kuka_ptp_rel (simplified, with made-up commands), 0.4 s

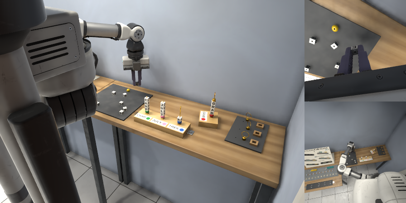R joints -76 102 100 99 80 78 112, 703 243 874, 0 0 -100, 74 -68 0, 13. Torso joints 616. Base. Camera 50 -386 1323, 66 54 -52, 63 -77 -1

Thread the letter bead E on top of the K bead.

PTP_REL {A1 1.02, A2 3.16, A3 -4.37, A4 12.48, A5 -1.59, A6 0.69, A7 -2.80}
GRIP(0.1)
